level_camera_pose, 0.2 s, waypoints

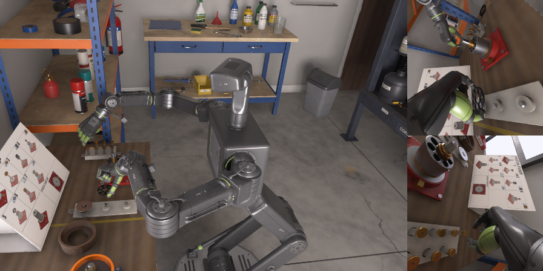R -484 900 1290, -42 89 16, -34 1 -94, 14, tips 15 26 124, 16 67 125, 6 44 75, -10 40 66, -22 39 60. L -326 906 989, -42 87 -25, 53 1 -85, 36, tips 15 -11 124, 15 -81 125, 6 -44 63, -10 -42 57, -22 -41 51. Base. Camera 992, 3 54 84, 100 -6 0
R379725573458589516466501406014t500500500i500500500m500500500r500500500l500500500 L418726497458587475553501415036t500500500i500500500m500500500r500500500l500500500 B500500500

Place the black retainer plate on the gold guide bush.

Rt500500501 L418718506456587478546501411021t501488499i501511499m500499499r500499499l500499499
